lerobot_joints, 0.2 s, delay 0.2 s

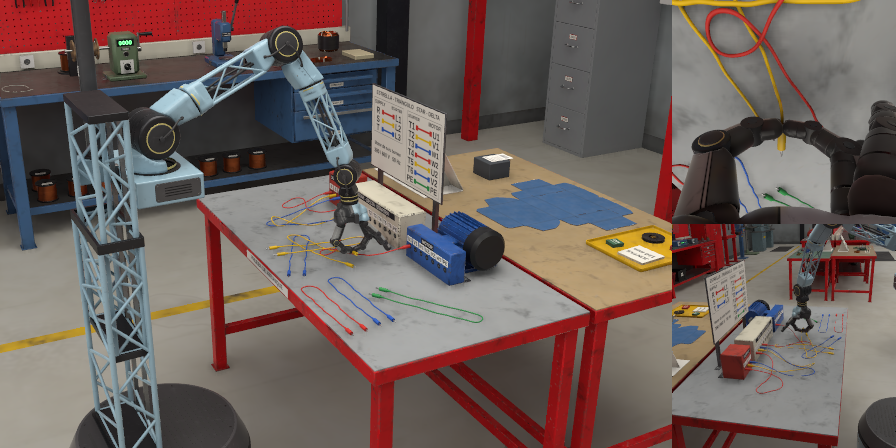R joints -8 61 -20 104 43 19 -33, 694 -110 37, 4 -8 -100, 99 -16 5, 0, tips 0 -13 158, 30 115 165, 0 8 160, -30 114 165. Torso joints 673. Camera -655 -2411 1222, 45 81 -38, 87 -49 0
{"j1.pos": -7.9, "j2.pos": 60.7, "j3.pos": -20.0, "j4.pos": 104.0, "j5.pos": 42.5, "j6.pos": 19.0, "j7.pos": -33.0, "grip.pos": 0, "thumb_x.pos": 0.0, "thumb_y.pos": -13.5, "thumb_z.pos": 157.6, "index_x.pos": 30.3, "index_y.pos": 115.4, "index_z.pos": 164.8, "middle_x.pos": 0.0, "middle_y.pos": 8.1, "middle_z.pos": 159.7, "ring_x.pos": -30.3, "ring_y.pos": 113.7, "ring_z.pos": 165.3, "t1.pos": 672.9}

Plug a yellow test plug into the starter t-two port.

{"j1.pos": -9.1, "j2.pos": 59.9, "j3.pos": -21.4, "j4.pos": 104.4, "j5.pos": 41.9, "j6.pos": 20.1, "j7.pos": -31.7, "grip.pos": 0, "thumb_x.pos": 0.0, "thumb_y.pos": -8.4, "thumb_z.pos": 155.1, "index_x.pos": 30.3, "index_y.pos": 111.0, "index_z.pos": 167.8, "middle_x.pos": 0.0, "middle_y.pos": -0.4, "middle_z.pos": 155.2, "ring_x.pos": -30.3, "ring_y.pos": 105.1, "ring_z.pos": 170.9, "t1.pos": 672.9}
